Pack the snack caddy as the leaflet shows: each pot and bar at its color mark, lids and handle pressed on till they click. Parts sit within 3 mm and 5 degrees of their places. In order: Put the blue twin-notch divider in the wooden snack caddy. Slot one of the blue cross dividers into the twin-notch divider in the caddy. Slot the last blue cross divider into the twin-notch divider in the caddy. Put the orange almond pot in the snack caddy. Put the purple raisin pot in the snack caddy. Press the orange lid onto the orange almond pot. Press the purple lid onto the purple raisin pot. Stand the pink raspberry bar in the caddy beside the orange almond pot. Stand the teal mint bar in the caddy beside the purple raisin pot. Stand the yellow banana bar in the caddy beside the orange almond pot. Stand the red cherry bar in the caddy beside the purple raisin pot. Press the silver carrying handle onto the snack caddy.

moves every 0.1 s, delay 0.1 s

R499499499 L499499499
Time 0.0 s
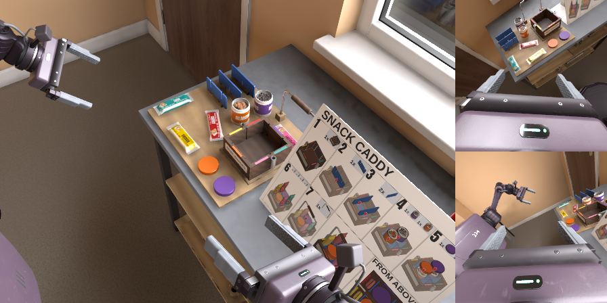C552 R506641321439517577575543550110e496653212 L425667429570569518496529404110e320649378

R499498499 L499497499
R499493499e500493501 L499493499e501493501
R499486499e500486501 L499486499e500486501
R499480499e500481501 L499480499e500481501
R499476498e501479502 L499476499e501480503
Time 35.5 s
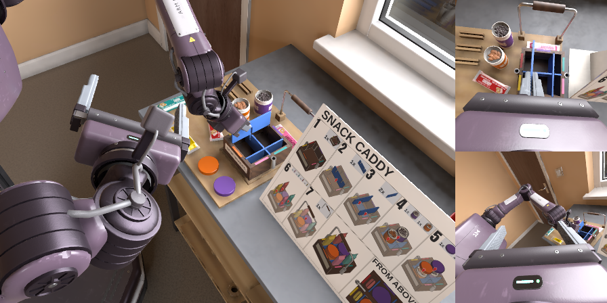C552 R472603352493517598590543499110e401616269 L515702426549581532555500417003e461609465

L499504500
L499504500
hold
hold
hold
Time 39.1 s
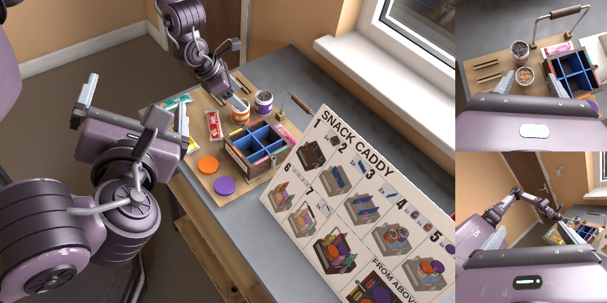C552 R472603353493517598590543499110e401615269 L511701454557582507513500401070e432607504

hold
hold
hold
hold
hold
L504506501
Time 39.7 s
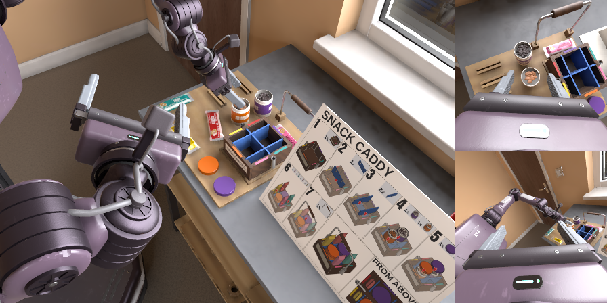C552 R472603353493517598590543499110e401615269 L511702454557582506511500401070e431608505

L508514501
L506518500e510508491
L502517500e508508494
L498514500e506506495
L498508500
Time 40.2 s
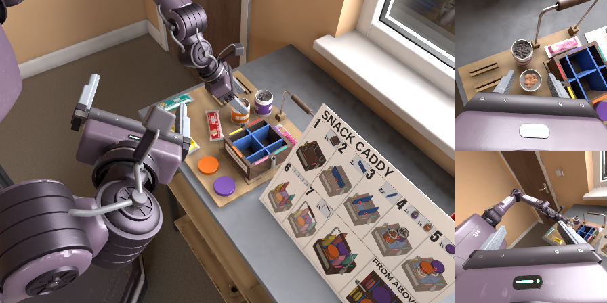C552 R472603353493517598590543499110e401615269 L514710455557582506511500401070e435611502

hold
L499500500
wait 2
L499499500500500500460
L499499500500500500460
L499499500500500500460
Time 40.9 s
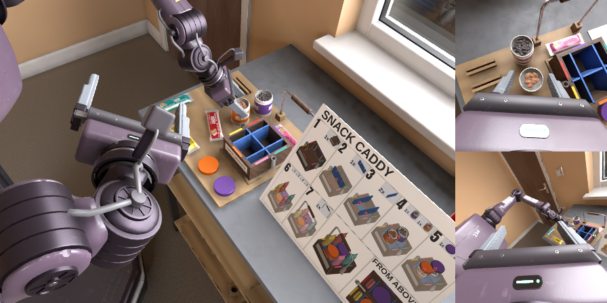C552 R472603353493517598590543499110e401615269 L514712455557582506511500401070e435611502

hold
L499498499500500500460
L499498499500500500460
L499498499500500500490
L499494500501500500490
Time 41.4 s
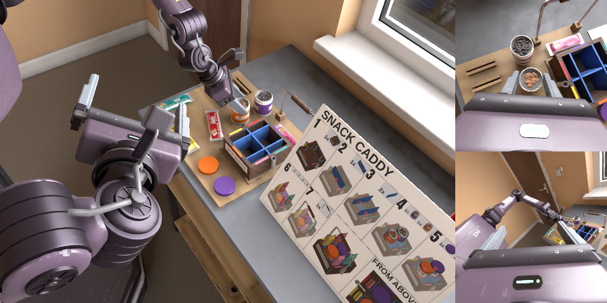C552 R472603353493517598590543499110e401615269 L514712455557582506511500401050e435611502

L499488499500500499490
L500477495
L500466489500501500500
L501460480
L502460471501502500500
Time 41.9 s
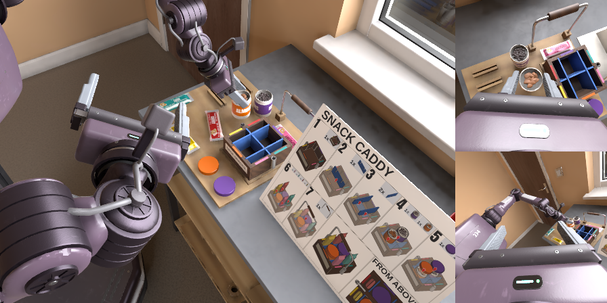C552 R472603353493517598590543499110e401615269 L514698450557582505510500401050e434608503

L504471460501503500500
L505485452500503500500e534493471
L505498448500503500500e537494463
L504504449500503500500
L502508460500503500500
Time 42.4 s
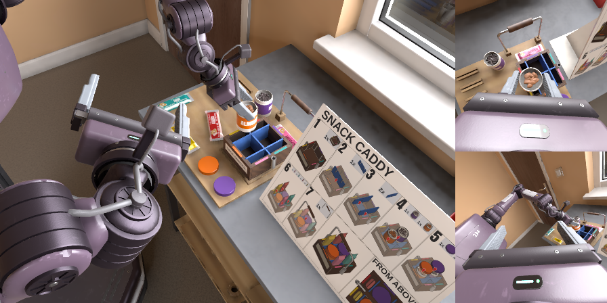C552 R472603353493517598590543499110e401615269 L517691425557582503504500400050e450605487

L501510473
L500506487
L499501497
L498499501500501500500
hold
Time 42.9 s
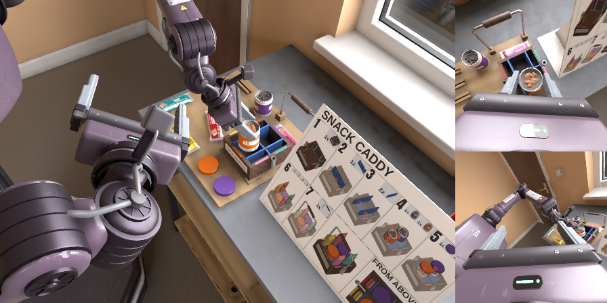C552 R472603353493517598590543499110e401615269 L518694417557582502502500400050e454606481

hold
L500500500
L500502500
L499505501
L499509501
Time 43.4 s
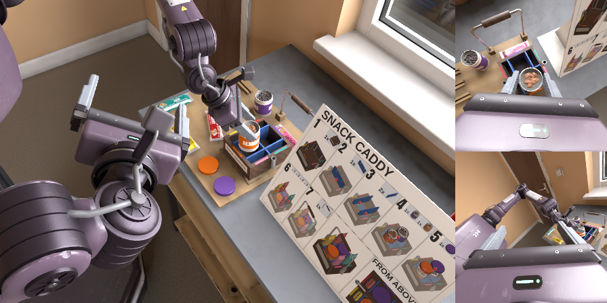C552 R472603352493517598590543499110e401615269 L518696417557582502502500400050e454607481

L499515501
L499520500
L498522500
L498520500
L499514500
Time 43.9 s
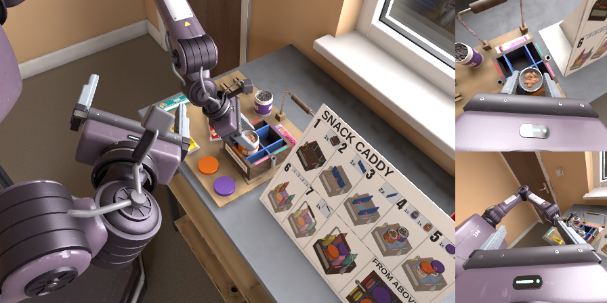C552 R472603353493517598590543499110e401615269 L518707417557582502502500400050e455612479

L499507500
L499502501
hold
hold
hold
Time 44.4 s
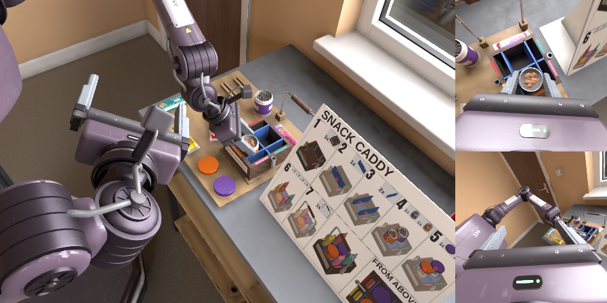C552 R472603353493517598590543499110e401615269 L518709418557582501502500400050e455613479

L499499500500500500520
hold
hold
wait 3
L499497501
L500486503
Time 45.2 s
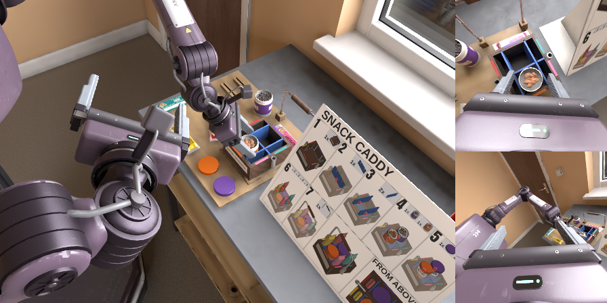C552 R472603353493517598590543499110e401615269 L518709418557582501502500400070e455613479

L501475507500499500500e498488506
L503476519500498499500e493488513
L506484532500497499500e488493520
L508490542500497500500e483495523
L510493547500496500500e482497523
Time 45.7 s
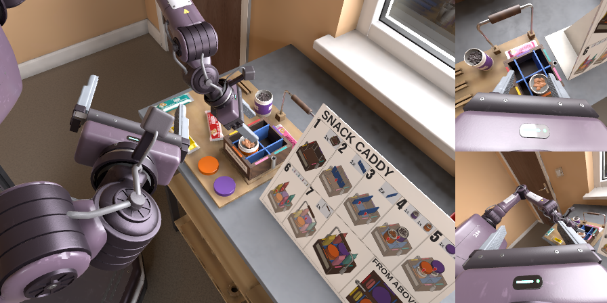C552 R472603352493517598590543499110e401615269 L521699431558582504506500400070e448607489

L510496549500496499500e481500523
L510499549500496499500e481501519
L510500548500496499500e483501516
L509502545500496499500e486501512
L507506533500497499500
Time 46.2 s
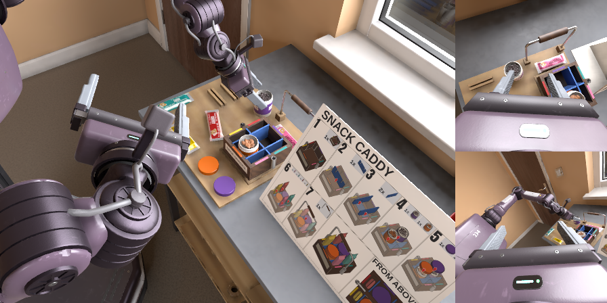C552 R472603353493517598590543499110e401615269 L527699457558581508514500401070e437608500

L504509520500498499500
L501507509
hold
hold
hold
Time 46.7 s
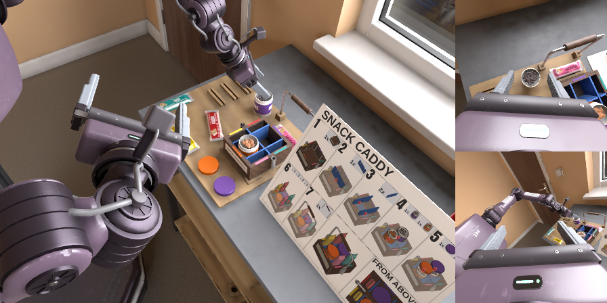C552 R472603353493517598590543499110e401615269 L528702463559580509515500401070e436609501

hold
hold
L499498499
hold
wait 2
L503506500
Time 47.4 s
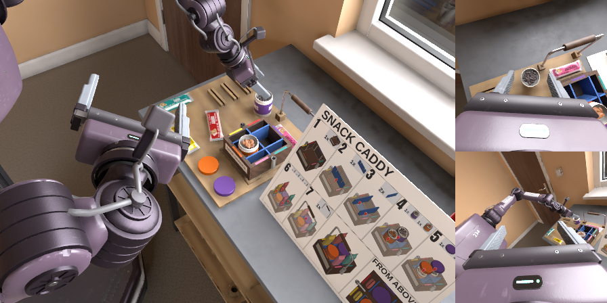C552 R472603353493517598590543499110e401615269 L528702463559580509516500401070e436608501

L507514501
L505518501
L501518500
L499513500
L498508500
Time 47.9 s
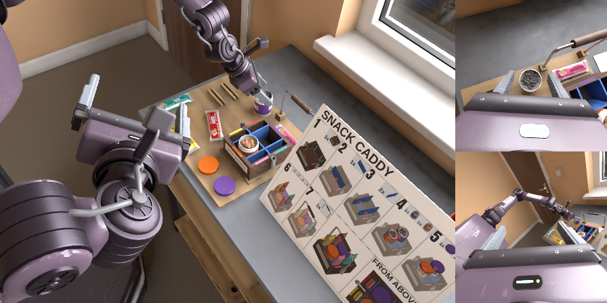C552 R472603353493517598590543499110e401615269 L531710463559580509515500401070e440611497

L498503500
hold
hold
L499499499500500500460
L499499499500500500460
L499499500500500500460
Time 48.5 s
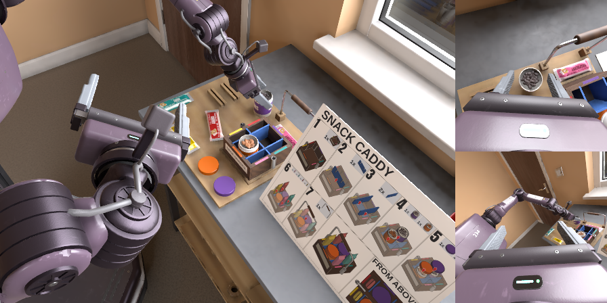C552 R472603353493517598590543499110e401615269 L530712463559580509516500401070e440612497

hold
hold
L499499500500500500460
L499499500500500500490
L499499500500500500490
L499496499500500500490
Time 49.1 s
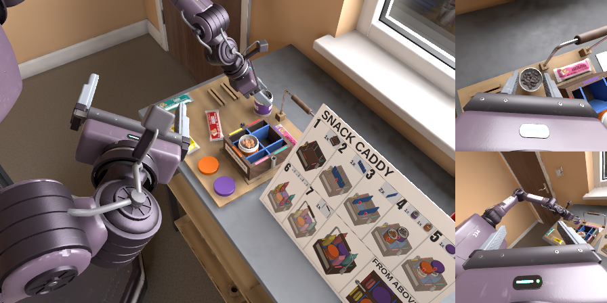C552 R472603353493517598590543499110e401615269 L530712463559581509515500401050e440612497

L499491499
L499481496
L498470490500502500500
L498461479500504500500
L499458469501506500500e506486495
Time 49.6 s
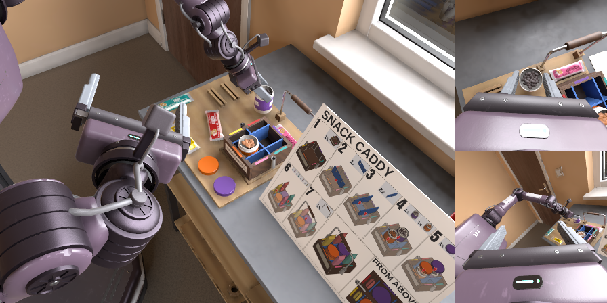C552 R472603353493517598590543499110e401615269 L530702460559581508513500401050e438609499

L499465459501508500500e511487488
L499479450500510500500e518492483
L499491447500511500500e520496479
L499495447500511500500
L498503459500509500500
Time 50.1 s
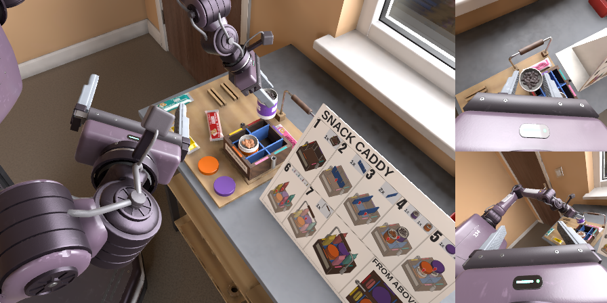C552 R472603353493517598590543499110e401616269 L530689435559581498496500400050e447604491

L498513476499505500500
L498514490499502499500
L498507497
hold
hold
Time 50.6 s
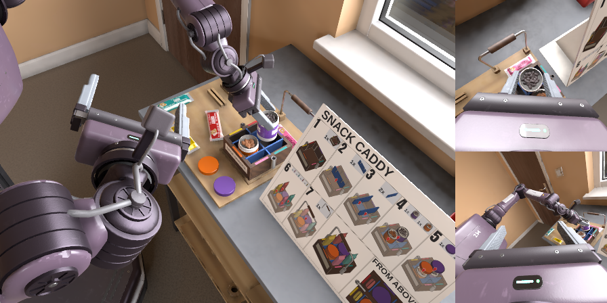C552 R472603353493517598590543499110e401616269 L530694425559580493489500401050e450606487

L499499500
hold
L499501501
L499503501
L499506501
L499511500
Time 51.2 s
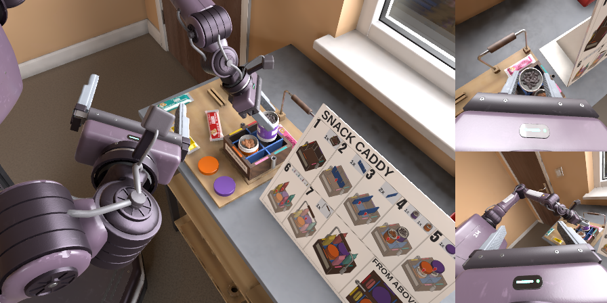C552 R472603353493517598590543499110e401616269 L530696425559580493489500401050e450607487

L499518500
L499522500
L499522500
L498517500
L498510500500500500500
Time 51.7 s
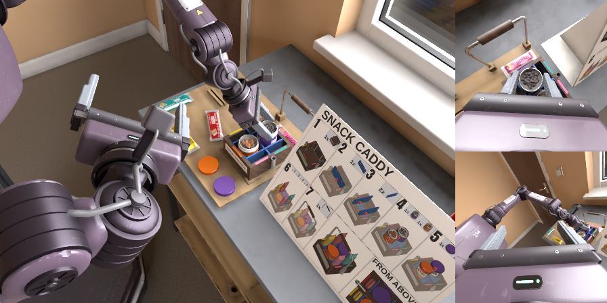C552 R472603353493517598590543499110e401616269 L530707426559580494489500401050e452611485

L499504500
hold
hold
L499499500500500500520
hold
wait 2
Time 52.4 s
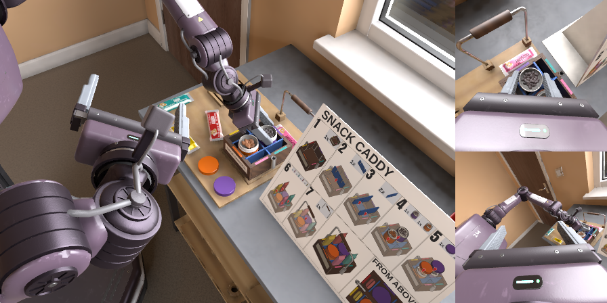C552 R472603353493517598590543499110e401616269 L530709426559581493489500401056e452612484

hold
hold
L498497500
L495487499
L490477497500501500500
